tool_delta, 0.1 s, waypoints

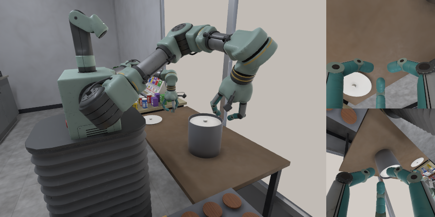R 204 224 557, -3 87 50, -48 -45 75, 28, tips 0 -22 146, 19 11 147, -19 11 147. L 43 439 1137, -1 100 0, 24 0 -97, 30, tips 0 23 132, 20 -12 132, -20 -12 132. Base. Camera 589, -1 34 94, 100 3 0

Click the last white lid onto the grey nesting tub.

R500500500500500500501i500500500m500500500 L465428539500500504499t500499500i500500500m500500500 B500500500
